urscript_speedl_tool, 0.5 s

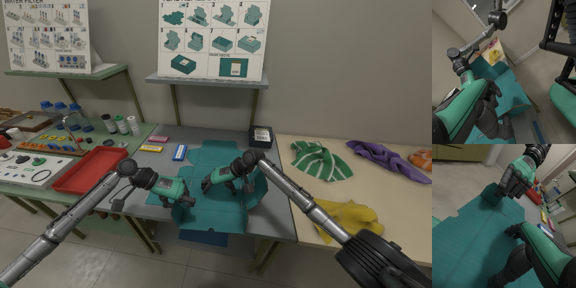R 11 546 361, -2 100 2, -99 -3 10, 96, tips 15 -12 122, 21 106 124, 4 108 125, -13 107 122, -28 103 103. L -119 510 279, 20 98 -1, -98 20 8, 27, tips 16 -18 106, 16 -77 108, 6 -44 74, -10 -40 66, -22 -39 60. Base. Head 4 38. Camera 560, 0 63 77, 100 0 0

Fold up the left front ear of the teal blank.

speedl(in_tool([0.000, 0.000, 0.000, 0.00, 0.00, 0.00]), a=5) # right
rq_move(20) # right
set_thumb([0.000, 0.000, 0.000]) # right
set_index([0.000, 0.000, 0.000]) # right
set_middle([0.000, -0.004, 0.001]) # right
set_ring([0.000, 0.000, 0.000]) # right
set_little([0.000, 0.000, 0.000]) # right
speedl(in_tool([-0.001, -0.100, 0.048, 0.00, 0.00, 0.00]), a=5) # left
rq_move(181) # left
set_thumb([0.000, 0.000, 0.000]) # left
set_index([0.000, 0.000, 0.000]) # left
set_middle([0.000, 0.000, 0.000]) # left
set_ring([0.000, 0.000, 0.000]) # left
set_little([0.000, 0.000, 0.000]) # left
set_base([0.000, 0.000, 0.000])
set_head([0.00, 0.00])
